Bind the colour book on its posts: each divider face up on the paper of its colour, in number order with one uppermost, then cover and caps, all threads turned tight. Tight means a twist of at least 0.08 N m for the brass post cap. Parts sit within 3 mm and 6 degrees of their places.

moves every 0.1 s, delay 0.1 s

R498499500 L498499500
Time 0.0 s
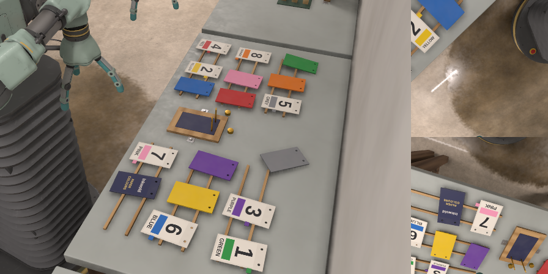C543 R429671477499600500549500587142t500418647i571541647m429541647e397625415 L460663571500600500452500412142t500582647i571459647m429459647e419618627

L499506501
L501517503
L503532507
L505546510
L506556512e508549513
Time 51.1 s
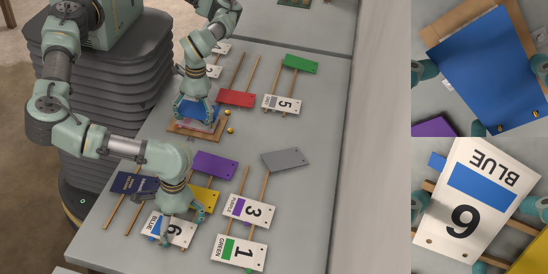C543 R485736421501600500536500593097t500438647i544526646m451528646e417659434 L497723514500600500530500596095t500562646i544473647m456473647e519674581

Rt500503500i501498500m506496500
Rt500502500i502498500m505496500
Rt500502500m504496500
Rt500502500m503497500
Rt500502500i501499500
R498494504t500501500 L499502501
R499484509 L499508501
R501474521 L499514502
R505466537500499500500m503499500 L499518502
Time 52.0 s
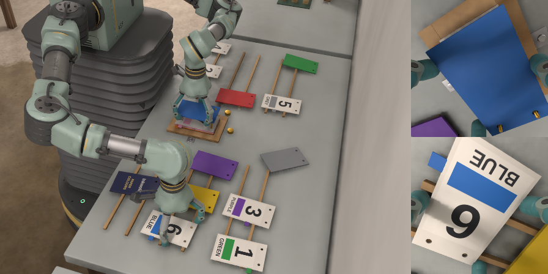C543 R485735422500600500537500593097t500437646i545526647m452527646e416658434 L497725514500600500530500595095t500562646i544473647m456473647e518675581

R508463551500498500500m501499500 L500517502
R509462560500497500500 L500513501
R508465558500497500500 L500508501
R506470551
R504478537500498500500 L499500501
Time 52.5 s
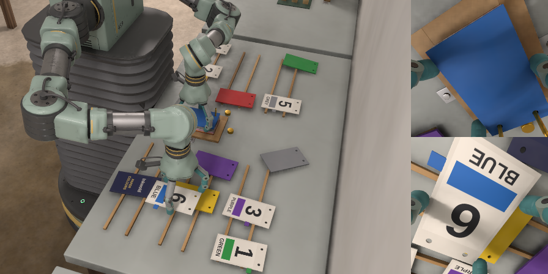C543 R489721441501600500534500594097t500437646i545526647m453528646e418654434 L497731515500600500530500595095t500562646i545473647m456473647e518679581

R502487522
hold
hold
hold
hold
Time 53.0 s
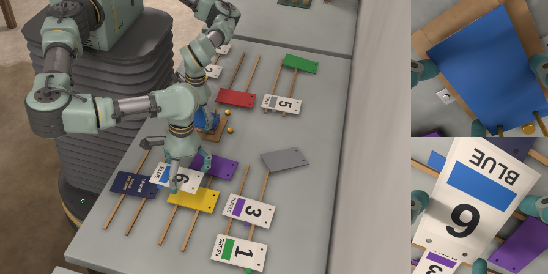C543 R489717448501600500533500595097t500437646i545526647m453528646e420653434 L497731515500600500530500596095t500562646i545473647m456473647e518679581

R502498515 Lt500499500i500501500m500501500
R504497529 L499495501t500501500i500501500m501500500
R507497548501500500500 L499482501t500502500i501499500m499499500
R508497560e530500505 L501467502t500503500i503498500m497498500
R509497567502500500500e536501507 L511458506t500503500i504497500m495498500
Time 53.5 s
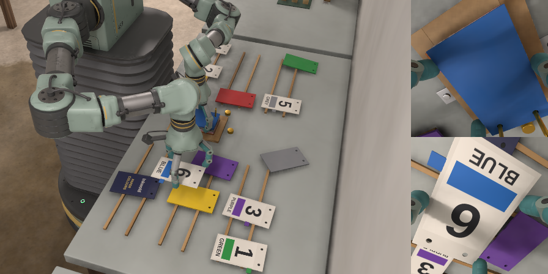C543 R491717457501600500533500594097t500437646i545526647m453528646e425654435 L497729515500600500530500596097t500564646i545473647m456473647e518676581

R510497570502499499500e540502510 L524459511t500507500i511494500m489494500
R510497571e543505512 L541471518t500513500i517491500m483491500
R510497571502499499500e546506515 L553483523t500508500i517492499m483491499
R510497571e549506518 L561492526t500505500i511495499m489495499
R510498571502500500500e552505522 L564497527
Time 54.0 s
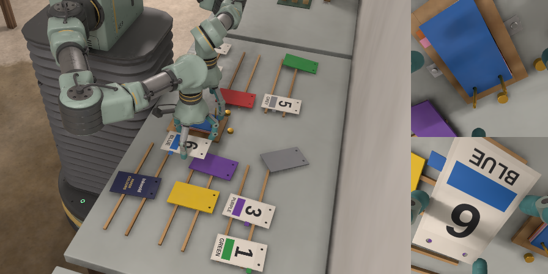C543 R495716481501600502532498595097t500437646i545526647m453528646e438654438 L507717518500600500530500595130t500576646i561464647m439464647e523668586

R510498571502500499500 L565499527
R510499571 L565502527t500499500
R510499569502499499500 L564506527t500499500
R509501566502499500500 L563511527
R507505553502499500500 L562515527
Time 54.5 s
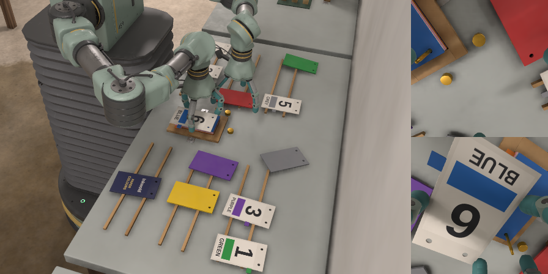C543 R500716508502600503532496595097t500437646i545526647m453528646e459657448 L532717528500600500530500595136t500576646i566462647m435462647e529665598

R504509537 L562518526500499499500
R502509520 L561519526
L558519524
L548515521
L535511516
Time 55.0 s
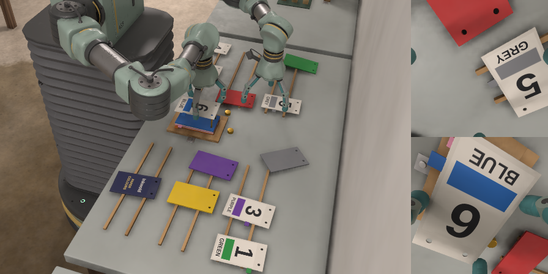C543 R502719522502600505531495595097t500437646i545526647m453528646e470660456 L557724537500600500529500596136t500576646i566462647m434462647e530666603

L520506510
hold
hold
hold
hold
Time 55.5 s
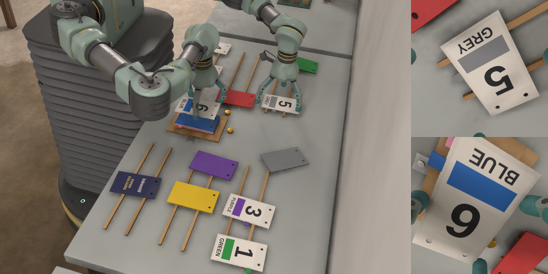C543 R502719522502600505531494595097t500437646i545526647m453528646e470661456 L566728541501600500529500596136t500576646i566462647m434462647e530667602

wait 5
R499500501497500501500 L500508501t500491500i493504500m507504500
R500501501495500501500 L501517502500499500500t500488500i489506500m511506500
R500501501495500501500 L501524502t500489500i490506500m510506500
R500501501 L501523502t500493500i490506500m510506500
R499502501 L500516502t500496500i496503500m504503500
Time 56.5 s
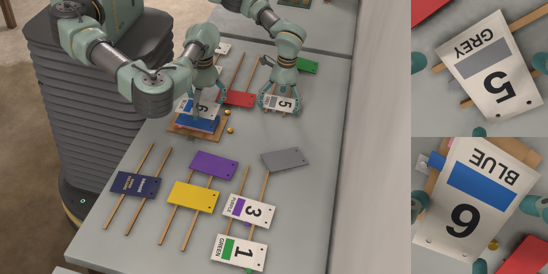C543 R502720522501600501531498595097t500437646i545526647m453528646e472660458 L567733541500600500528500596112t500564647i556468647m445468647e529669601

R499504501 L499509501t500496500i496502500m504502500
R499505501 L499503501t500499500i499501500m501501500
R499506501 Lt500501500i493504500m507504500
Lt500499501i491505500m509505500
hold
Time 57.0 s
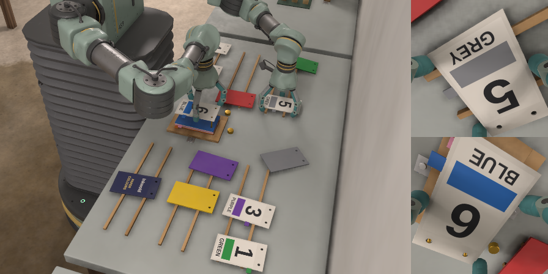C543 R502722522501600501531499595097t500437646i545526647m453528646e472661458 L567736541500600500528500596101t500562647i549471647m452472647e528672601

R499500501 Lt500492500i490506500m507505500
Lt500494500i492505500m503503500
Lt500496500i494504500m501502500
Lt500497500i496504500m499502500
Lt500498500i497504500
Li497503500
Lt500498500i497503500m499501500
Li497502500
R500503501 L499494502t500498500
R500510501 L499486502i498502500
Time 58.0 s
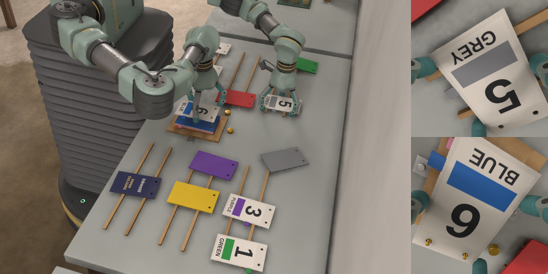C543 R502723522501600501531499595097t500437646i545526647m453528646e472661458 L567736541500600500528500596098t500562647i548472647m455473647e528672601

R500517501 L499472501
R499521501 L499457501499501500500
R499519501 L498450500t500498500
R499515501 L498452501500502500500
R499509501 L498464501
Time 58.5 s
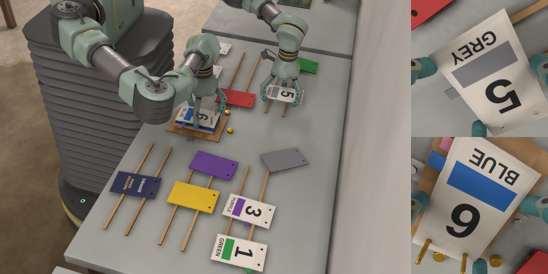C543 R502730522501600501531499595097t500437646i546526647m453528646e472666459 L567722541501600500529500596097t500563646i547473647m455473647e530663603

hold
L499490501
L499496501
hold
hold
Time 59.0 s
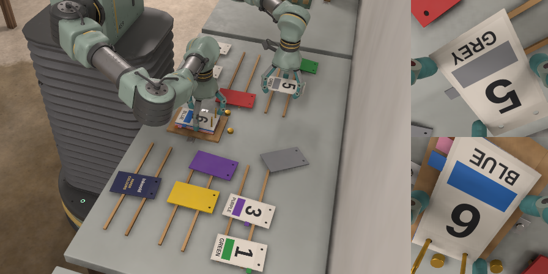C543 R502731522501600501531499595097t500437646i546526646m453528646e472667459 L567717541501600500530500595097t500563646i547473647m455473647e530660602

R499498501i500500501m501499500
R499495501t500498501i505503501m497502501
R499481501t500490501i513508501m488507501
R499467499t500489500i519510499m482510500
R497457489t500490500i515509499m485508499
R493457475i509505499
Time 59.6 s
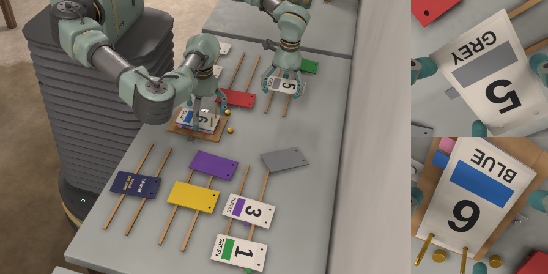C543 R503728522501600501531499595120t500429647i557533648m442534648e472665459 L567717541501600500530500595097t500563646i547473647m455473647e530660602

R488468457t500497500
R484481442
R482492433499499501500
R482496429t500501500e440488463
R482497429t500501500
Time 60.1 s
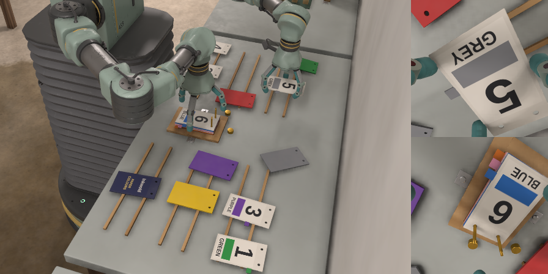C543 R498716503501600501531499595137t500423647i566538647m434538646e454655445 L567717541501600500530500595097t500563646i547473647m455473647e530660602

R482495429
R482493430
R482493433499499500500
R485493443
R488494457
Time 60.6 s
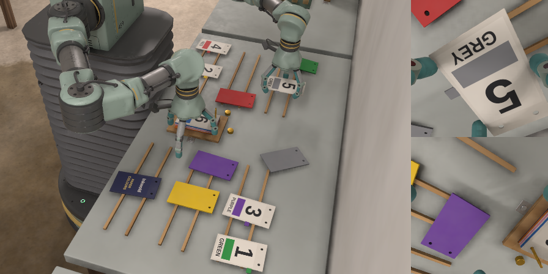C543 R491715478500600500530499595136t500424647i566538647m434538646e434653437 L567717541501600500530500595097t500563646i547473647m455473647e530660602

R493496474
R496497488
hold
hold
hold
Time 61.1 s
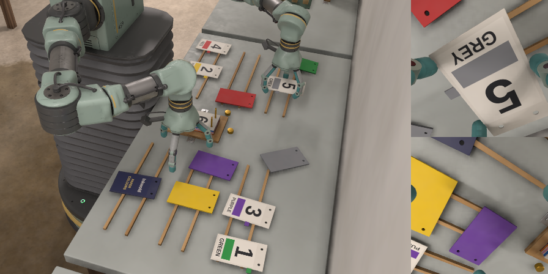C543 R488714467500600500529500596136t500424647i566538647m434538646e425652435 L567717541501600500530500595097t500563646i547473647m455473647e530660602

hold
Rt500499500i501500500m499501500
Rt500497500i502501500m497502500
Rt500495500i504502500m496502500
Rt500495500i504502500m496502500
hold
Rt500499500
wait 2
R509500504500498500500t500504500i496498500m504498500
R519502506500495500500t500512500i489494500m511494500
R529504508500493500500t500512500m511494500
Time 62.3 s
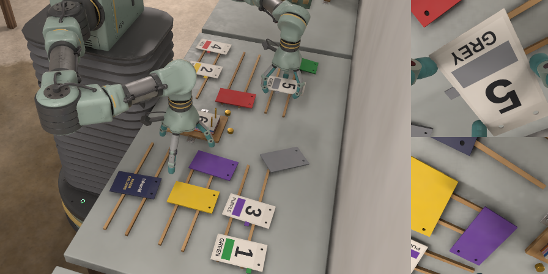C543 R489714467500600500529500596142t500420647i569539647m432540647e427652435 L567717541501600500530500595097t500563646i547473647m455473647e530660602

R533505509500492500500t500510500i491495500m510494500
R534506510500492500500t500506500i491495500m510494500
R534506510500491500500t500505500i490495500m510494500
R534506510500491499500t500505500i491495500m510494500
R534505510500491499500t500507500i491494500m510494500
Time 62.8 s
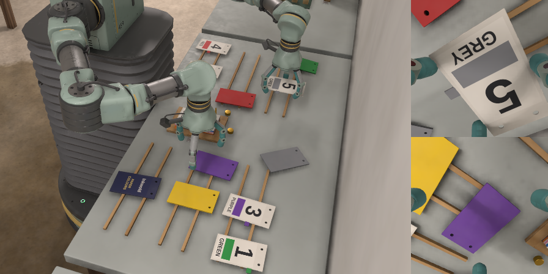C543 R501716470500600500519500598110t500434647i554531647m447531647e438653438 L567717541501600500530500595097t500563646i547473647m455473647e530660602

R534505510500492499500t500508500i490494500m510494500
R534505510500492500500t500508499i490494499m510494498
R534505510499492500500t500508500i490494497m510494494
R534505510499491500500t500508500i490494492m510494490
R534505510500491499500t500509500i489494488m511494488
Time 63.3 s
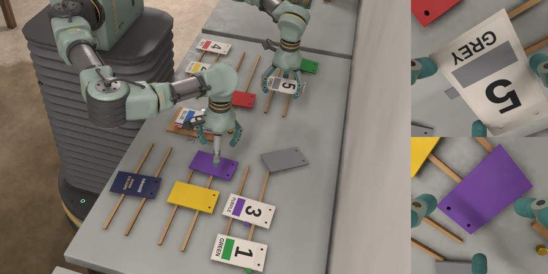C543 R516719473500600500507500600076t500447647i538522645m464520643e453654444 L567717541501600500530500595097t500563646i547473647m455473647e530660602

R534505509500491499500t500511496i489494489m510495491
R534506509500492499500t500512492i495498494m504498496
R534505509500492500500t500512489i497498498m503498499
R534506510499492500500t500512490i497498499
R534505510499491500500t500509497i496497498m503498499
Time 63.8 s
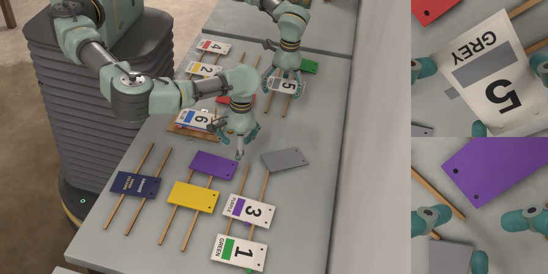C543 R528722476500600501496499600049t500463639i527516633m474515633e462655450 L567717541501600500530500595097t500563646i547473647m455473647e530660602

R534505510499491499500i488493493m511493494
R534505510500491499500t500496502i499500500m499500500
R534505509500492499500t500499497i503502502m497502502
R534505509500492499500t500501496m495503503
R533505510500492500500t500503497
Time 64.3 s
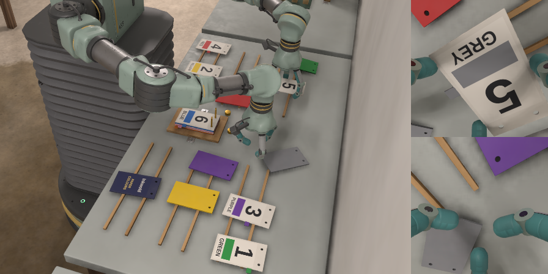C543 R543725479500600500483500599039t500469634i523513632m477513632e476656462 L567717541501600500530500595097t500563646i547473647m455473647e530660602

R533505510500492500500t500503498i493496496m508496496
R530505509500492500500t500501500i501500500m499500500
R526504508499493499500i501501500
R517502506
Ri502501501
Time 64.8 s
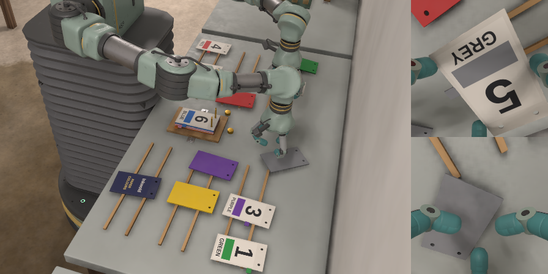C543 R556727482500600501473499596038t500472633i523513632m477513632e486658474 L567717541501600500530500595097t500563646i547473647m455473647e530659602

hold
Rm500501500
R498499500500500500500
hold
hold
hold
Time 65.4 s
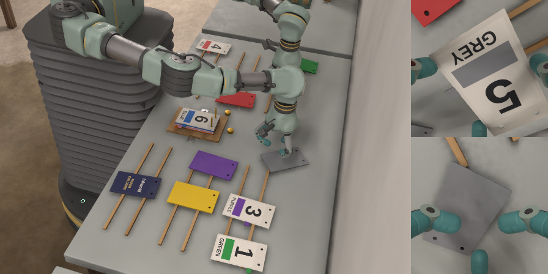C543 R557728483500600500472500596040t500472633i524514633m476514633e487658475 L567717541501600500530500595097t500563646i547473647m455473647e530659603

Rt500477508
Rt500478509
Rt500480508
Rt500484505
Rt500484504
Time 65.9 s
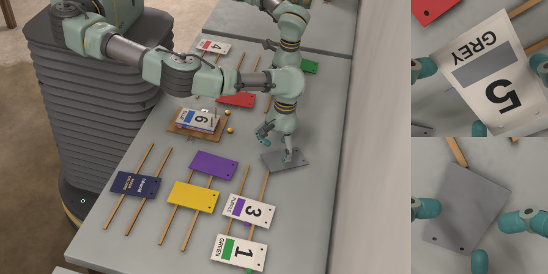C543 R557728483500600500472500596057t500447643i524514633m476514633e487658476 L567717541501600500530500595097t500563646i547473647m455473647e530660603

Rt500484503
Rt500485502
Rt500487501
Rt500491500
hold
hold
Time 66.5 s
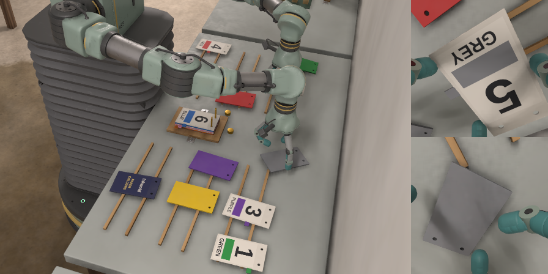C543 R557728483500600500472500596073t500422647i524514633m476514633e487658475 L567717541501600500530500595097t500563646i547473647m455473647e530660603

hold
Rt500498500
hold
Rt500498500
hold
Rt500499500
R498498501
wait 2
R498505506495498500500
R498513512490496500500
R498519517486494500500
R499521518485494499500
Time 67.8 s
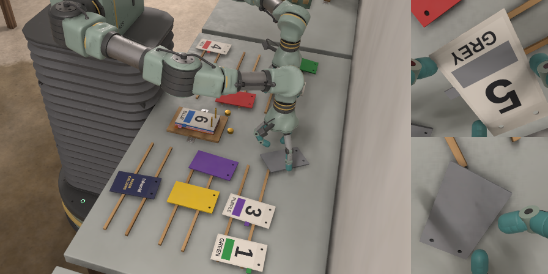C543 R557731485500600493469507595075t500419647i524514633m476514633e488659477 L567717541501600500530500595097t500563646i547473647m455473647e530660603

R499520513489496499500
R499519508
R498517503
R498513501499500500500
R499508499
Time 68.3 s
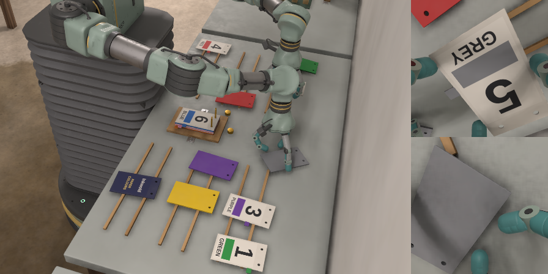C543 R557738487501599483466516593075t500419647i524514633m476514633e489663481 L567717541501600500530500595097t500563646i547473647m455473647e530660602

R500503498
hold
hold
hold
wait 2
Rt500510501
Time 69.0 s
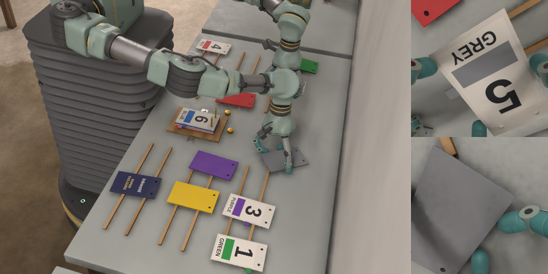C543 R557739487501599483466516592075t500419647i524514633m476514632e489664481 L567717542501600500530500595097t500563646i547473647m455473647e530660602

R498499500
Rt500510500
Rt500510499
Rt500513499
Rt500517499
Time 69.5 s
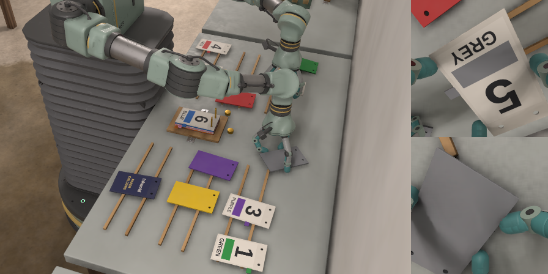C543 R557739487501599483466516593070t500429646i524516633m476515632e489664481 L567717541501600500530500595097t500563646i547473647m455473647e530660602

Rt500522499
Rt500528498i499497499m500497500
Rt500532499
hold
hold
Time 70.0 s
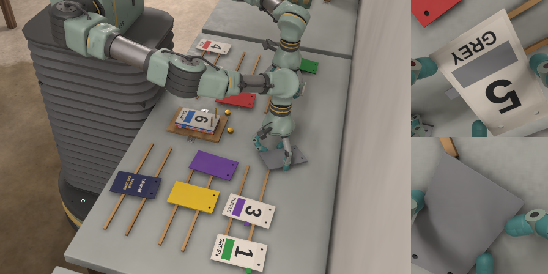C543 R557739486501599483466516593069t500436645i524521633m476521632e489664481 L567717541501600500530500595097t500563646i547473647m455473647e530660602

Rt500505502i500495499m500495500
R498500502
Rt500505502
R498499501t500506502i499496500
R498497501t500509502
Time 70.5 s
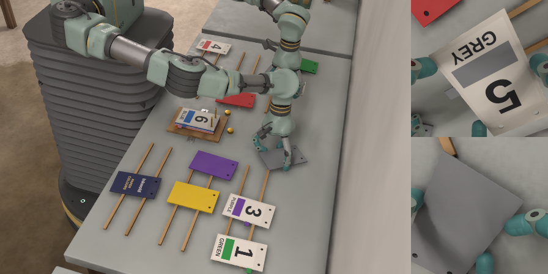C543 R557739487501599483466516593070t500433646i525520633m477520632e489664481 L567717542501600500530500595097t500563646i547473647m455473647e530660602

R497493501t500513501
R492483505500501500500
R485471510500503500500
R471461519500508499500
R459457527500513499500t500507500
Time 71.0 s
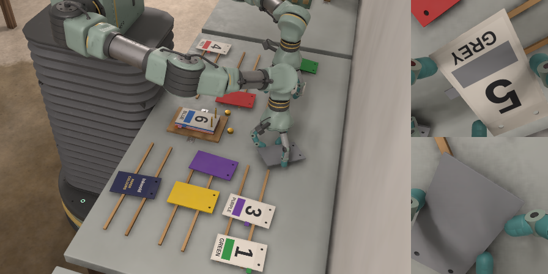C543 R554733489501599483468517593070t500434647i524521633m476520632e488659477 L567717541501600500530500595097t500563646i547473647m455473647e530659603

R449456533500517499500t500508500
R445458535501518499500t500509500
R442464537501519499500t500512501
R439472539501519499500t500514501
R437482541500519499500
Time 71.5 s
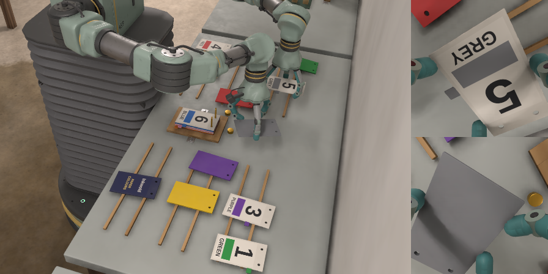C543 R534718502499599483491517598070t500434646i524521633m476520633e481649467 L567717542501600500530500595097t500563646i547473647m455473647e530660602

R435490542500519499500
R435496543500519499500
R435499543500518499500
R435502542500518499500e506515506
R439505540500517499500e509518511
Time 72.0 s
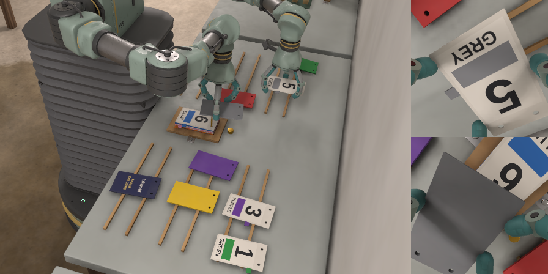C543 R512716517498599483514517598070t500435646i524521633m476520633e479651466 L567717541501600500530500595097t500563646i547473647m455473647e530660602

R453512530500514499500e508519510
R470517520500510499500
R486515509
R494509504
hold
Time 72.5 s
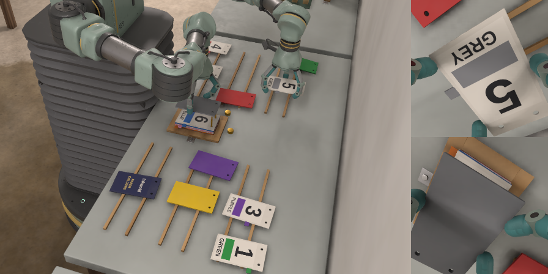C543 R497721527497599483529517594070t500435646i524521633m476520633e482657469 L567717542501600500530500595097t500563646i547473647m455473647e530660602

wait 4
R500499500
hold
hold
R499499496502499498500
R498499492504499495500
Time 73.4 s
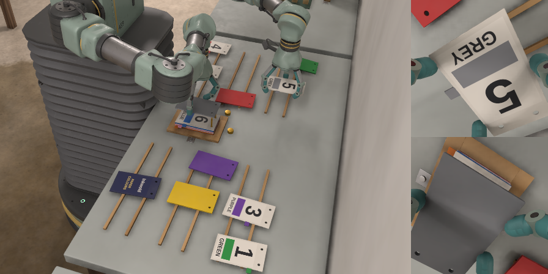C543 R497722527497599484529517594070t500435646i524521633m476520633e482658469 L567717542501600500530500595097t500563646i547473647m455473647e530660602

R498499492
R498500495
R498501498
R499504500
R499506501
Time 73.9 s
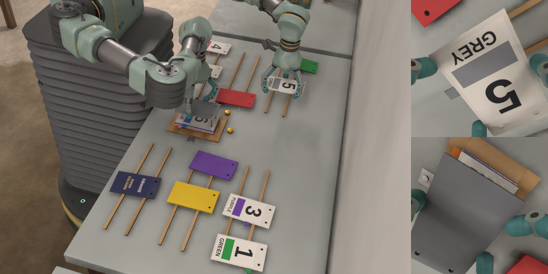C543 R497722525501599487529512595070t500435646i524521633m476520633e479659465 L567717541501600500530500595097t500563646i547473647m455473647e530660602

R499508501
R499506501
hold
hold
hold
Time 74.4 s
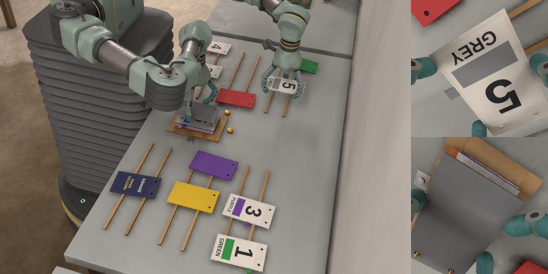C543 R497725525501599487529512595070t500435646i524521633m476520633e479661465 L567717541501600500530500595097t500563646i547473647m455473647e530660602

hold
R499505501
R499512501
R499517501
R499519501
R499515501
R499511501
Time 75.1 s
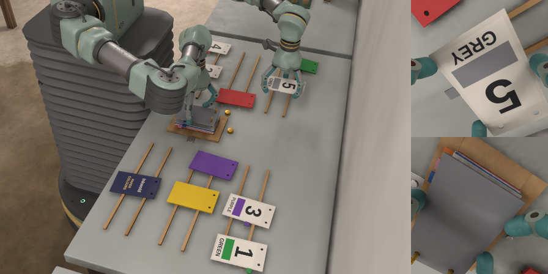C543 R497730525501599487529512595070t500435646i524521633m476520633e478665465 L567717541501600500530500595097t500563646i547473647m455473647e530660602

hold
hold
Rt500507500i500498500
Rt500509501
Rt500512501i501498501
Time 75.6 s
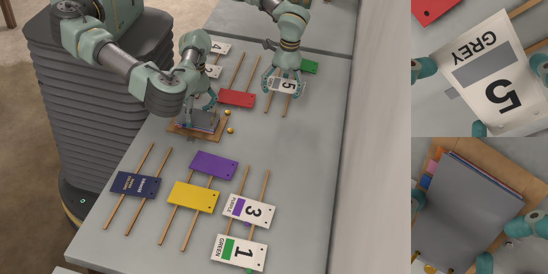C543 R497732525501599487529512595070t500434646i523521632m476520633e478666465 L567717542501600500530500595097t500563646i547473647m455473647e530660602

Rt500514501
Rt500500501
Rt500498501i501499501
Rt500497500m500496500
Rt500495499
Rt500493498
